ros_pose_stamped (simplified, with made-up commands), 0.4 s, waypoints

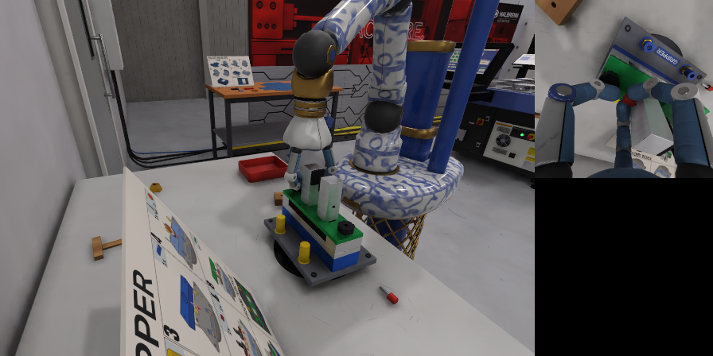R 495 71 125, 0 0 -100, 29 96 0, 12, tips 0 -14 132, 13 7 133, -13 6 133. Base. Camera 899 411 394, -60 -67 -44, -75 66 2
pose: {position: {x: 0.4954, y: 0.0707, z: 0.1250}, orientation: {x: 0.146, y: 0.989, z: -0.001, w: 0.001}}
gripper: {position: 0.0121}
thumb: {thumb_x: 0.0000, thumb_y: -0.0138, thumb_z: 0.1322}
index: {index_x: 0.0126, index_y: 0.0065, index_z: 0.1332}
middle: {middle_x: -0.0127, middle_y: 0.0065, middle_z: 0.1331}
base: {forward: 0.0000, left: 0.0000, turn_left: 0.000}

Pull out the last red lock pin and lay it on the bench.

gripper: {position: 0.0092}
thumb: {thumb_x: 0.0000, thumb_y: -0.0079, thumb_z: 0.1324}
index: {index_x: 0.0121, index_y: 0.0072, index_z: 0.1327}
middle: {middle_x: -0.0133, middle_y: 0.0080, middle_z: 0.1327}
base: {forward: 0.0001, left: 0.0000, turn_left: 0.000}
